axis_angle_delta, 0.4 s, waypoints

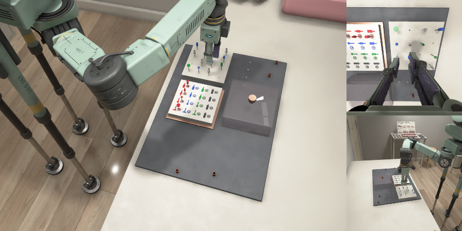R 635 160 875, -1 0 -100, -10 100 0, 22. Base. Camera 856 -524 1628, -27 48 -83, 92 40 -6

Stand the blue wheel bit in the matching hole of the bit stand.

position: 0.6 1.5 -3.3; rotation: 0.74 -0.67 0.00 0.5
base: 0.0 0.0 0.0
